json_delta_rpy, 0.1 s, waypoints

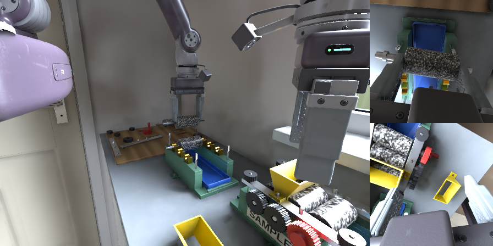R 401 -303 211, 0 0 -100, -81 -58 0, 94. L 455 95 156, 0 1 -100, 99 -11 -1, 75. Base. Camera 177 -414 304, 45 85 -28, 88 -47 0

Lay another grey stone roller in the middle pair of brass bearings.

{"right": {"position": {"x": 0.0, "y": 0.3, "z": 0.1}, "rotation": {"roll": 0.0, "pitch": 0.1, "yaw": 0.3}}, "left": {"position": {"x": -1.1, "y": -44.7, "z": 10.0}, "rotation": {"roll": -0.4, "pitch": 0.0, "yaw": 0.5}, "grip": 0.69}, "base": {"forward": -0.2, "left": 0.0, "turn_left": 0.0}}
